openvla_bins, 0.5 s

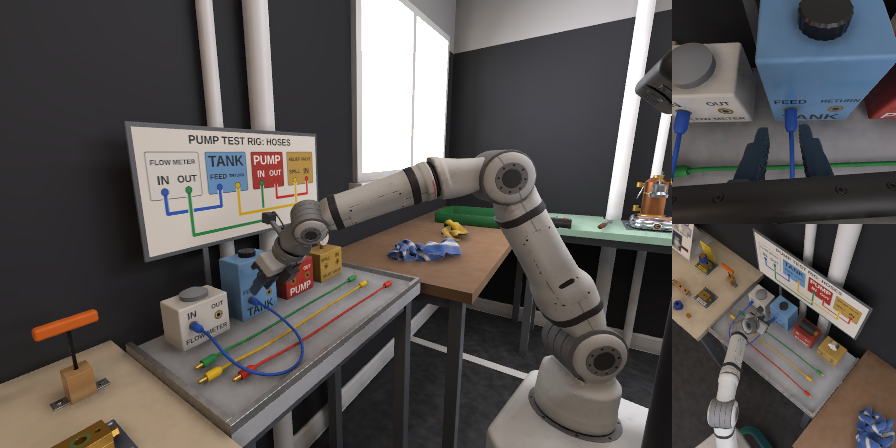R -174 145 749, -54 67 51, 54 -19 82, 29. Camera 391, -2 -98 -20

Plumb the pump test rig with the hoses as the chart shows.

117 133 104 126 57 113 68
